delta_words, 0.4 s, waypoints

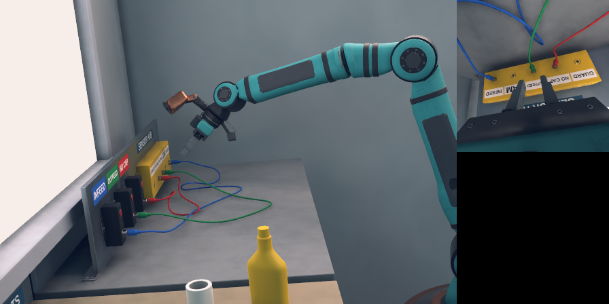R -173 381 1799, -70 71 4, -6 0 -100, 32. Camera 507, -2 22 98, 100 10 0

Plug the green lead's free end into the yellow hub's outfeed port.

R right 79 up 65 near 5 tipaway 0
